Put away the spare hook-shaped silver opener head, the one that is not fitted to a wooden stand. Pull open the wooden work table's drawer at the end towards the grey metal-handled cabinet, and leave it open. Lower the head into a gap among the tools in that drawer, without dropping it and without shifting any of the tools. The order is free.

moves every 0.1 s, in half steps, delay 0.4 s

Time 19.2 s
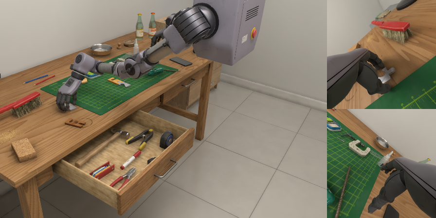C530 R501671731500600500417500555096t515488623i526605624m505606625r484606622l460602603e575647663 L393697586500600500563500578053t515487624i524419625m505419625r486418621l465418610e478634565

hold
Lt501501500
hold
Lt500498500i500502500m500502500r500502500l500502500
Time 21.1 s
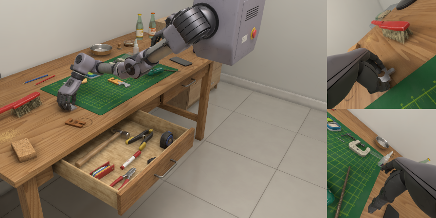C530 R500671731500600500417500555096t515488623i526605624m505606625r484606622l460602603e575647663 L393697586500600500563500578036t515482624i523427626m505435625r487433621l468433610e478634565

Lm500505500r500505500l501506500
Lm500505500r500505500l501506500
Lm500505500r500505500l501506500
Lt500494500i500502500m500500499r500501500l499497500
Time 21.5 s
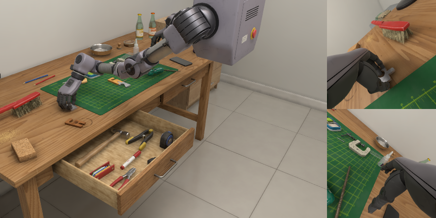C530 R500671731500600500417500555096t515488623i526605624m505606625r484606622l460602603e575647663 L393697586500600500563500578033t515482624i523427626m505442625r488438621l469440610e478634565

Lt501482497i499508498m500502498
Lt502471493i499514497m500504497
L501498498t503468490i499518495m500506497r500503498
L500490500500504500500i498519495r501507497
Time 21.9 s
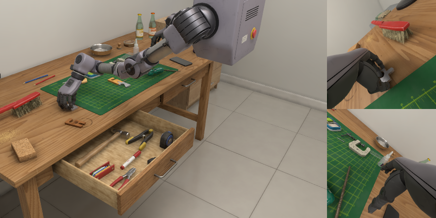C530 R500671731500600500417500555096t515488623i526605624m505606625r484606622l460602603e575647663 L393697586500600500563500578031t515483625i523427626m505447625r488443622l471446610e478634565

L500480500500510500500t504469490i498522494m500507497l500502500
L500468500500518500500r500505498
L505458496500524500500
L518454487498530499500
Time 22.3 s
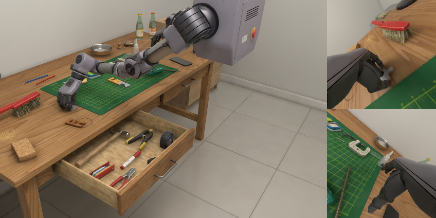C530 R501671731500600500417500555096t515488623i526605624m505606625r484606622l460602603e575647663 L393697586500600500563500578025t514477624i523426626m505448624r488441622l469441610e478634565

L537456475498536499500
L558476457500538500500
L578490442500540500500
L585498437500540500500
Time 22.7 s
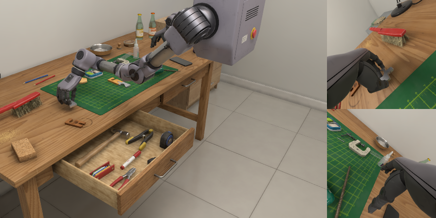C530 R500671731500600500417500555096t515488623i526605624m505606625r484606622l460602603e575646663 L393690586500600500573500568025t514478624i523427625m505449624r488442621l470443610e482638563

L585498437500540500500
L584498439500538500500
L584498439500538500500
L588500437499538497500
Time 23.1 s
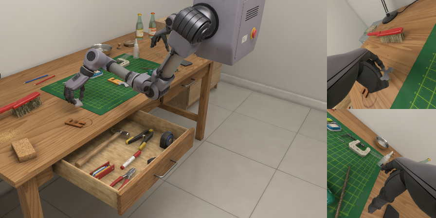C530 R501671731500600500417500555096t515488623i526605624m505606625r484606622l460602603e575646663 L407685577500600500589500545025t514478624i523427625m505449624r488442621l470443610e498652554

L588500437499540497500
L585500437500540500500
L585500437500538500500
L584500439501538498500
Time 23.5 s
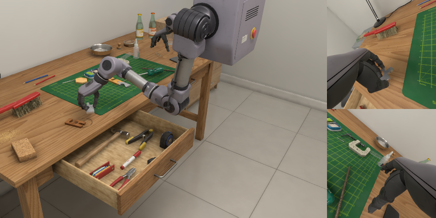C530 R500671732500600500417500555096t515488623i526605624m505606625r484606622l460602603e575646663 L425685564500600500598500518025t514478624i523427625m505449624r488442621l470443610e518661540

L580504442501538498500t505468489r500504499
L570520448500538500500
L557542459500536500500
L541570472500530500500
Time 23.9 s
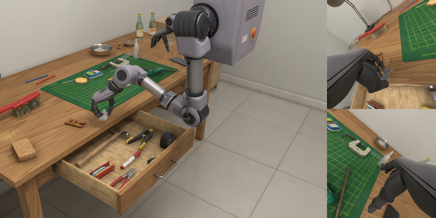C530 R501671731500600500417500555096t515488623i526605624m505606625r484606622l460602603e575646663 L444685551500600500599500489025t514478624i523427625m505449624r488442621l470443610e537663523

L522592485499524502500
L509602496498520503500
L503598499499518502500
L500584500499514502500
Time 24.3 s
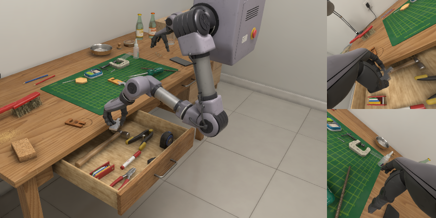C530 R501672731500600500417500555096t515488623i526605624m505606625r484606622l460602603e575646663 L458694540500600499592500460024t515478624i523427626m505449624r488442622l470443610e552655494

L498566499499512502500
L500544500499508502500
L500528500
L500512500500502500500
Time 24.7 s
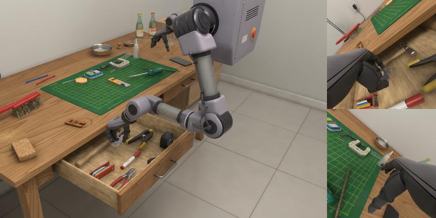C530 R501671731500600500417500555096t515488623i526605624m505606625r484606622l460602603e575646663 L460714540498600498586501448024t515478624i523427626m505449624r488442622l470443610e552654491

hold
hold
L500500500
hold
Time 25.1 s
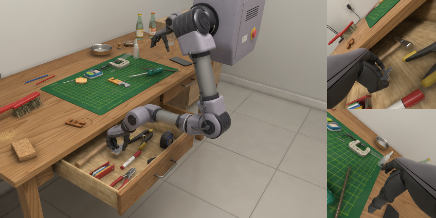C530 R501671731500600500417500555096t515488623i526605624m505606625r484606622l460602603e575647663 L460721540497600498584501445024t515478624i523427626m505449624r488442622l470443610e552655492

L500502500
L500506500
L500510500
L500512500
L500512500
L500510500
